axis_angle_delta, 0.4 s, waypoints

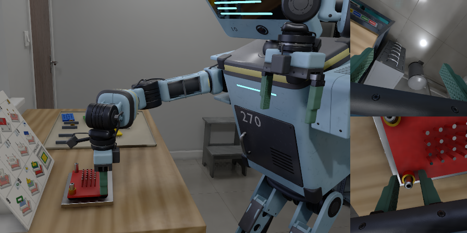R 604 -92 46, -1 0 -100, -31 -95 0, 33. L 331 277 338, 0 0 -100, 0 100 0, 110. Base. Camera 864 727 491, -49 -83 -26, -87 50 5

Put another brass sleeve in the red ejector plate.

right position: -0.3 -0.6 2.5; rotation: 0.02 0.06 1.00 0.5
base: 0.0 0.0 0.0
